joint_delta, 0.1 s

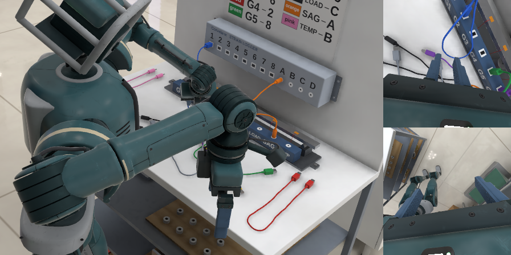R joints 7 123 20 109 -49 102 -153, 312 -366 412, 0 0 -100, 0 -100 0, 110. L joints 62 81 -81 118 49 -101 -44, 342 492 97, -3 61 -79, 99 10 3, 26. Torso joints 486. Base. Camera 171 -1109 1090, 9 82 -56, 100 -5 8

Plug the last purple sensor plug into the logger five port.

L495477520442572461600500 B500500500
